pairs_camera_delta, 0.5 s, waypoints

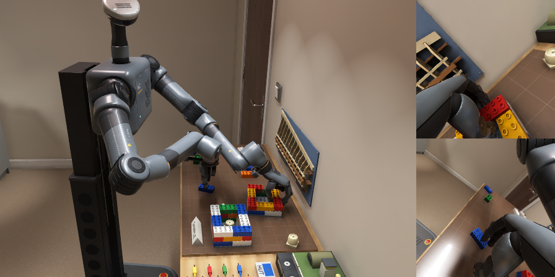R -11 172 1413, -2 92 40, 3 -40 92, 42, tips 17 18 123, 26 76 125, 6 76 125, -13 40 67. L 272 241 1372, 1 92 40, -100 -2 6, 28, tips 16 -23 123, 25 -67 125, 6 -68 125, -13 -42 58. Base. Camera 825, 2 -92 -40

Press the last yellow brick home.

R: position x=+0 y=+0 z=+0 grip=-1 thumb thumb_x=+0 thumb_y=+0 thumb_z=+0 index index_x=+0 index_y=+0 index_z=+0 middle middle_x=+0 middle_y=+0 middle_z=+0 ring ring_x=+0 ring_y=+0 ring_z=-1 | L: position x=-1 y=+3 z=+2 rotation rx=+0.0 ry=-0.1 rz=+0.1 grip=+1 thumb thumb_x=+0 thumb_y=+1 thumb_z=+0 index index_x=+0 index_y=-1 index_z=+0 middle middle_x=+0 middle_y=-1 middle_z=+0 ring ring_x=+0 ring_y=+0 ring_z=+0 | base forward=+0 left=+0 turn_left=+0.0
